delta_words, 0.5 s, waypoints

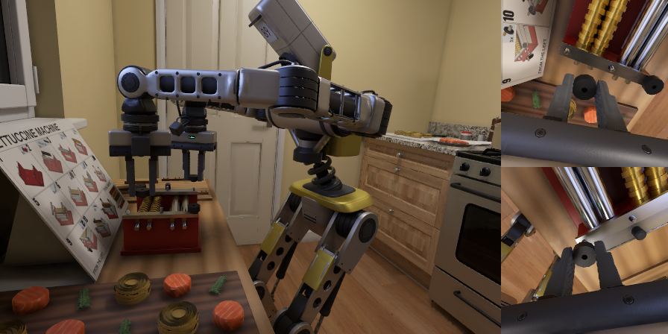R -142 206 779, 0 100 0, -100 0 9, 25. L -211 189 587, 0 100 -1, 95 0 32, 27. Base. Camera 341, 1 22 98, 100 -5 0

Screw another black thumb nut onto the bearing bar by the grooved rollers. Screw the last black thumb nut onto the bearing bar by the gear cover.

R ccw 1 close 25 L left 35 down 15 away 11 tipaway 1 ccw 43 close 27 B500500500
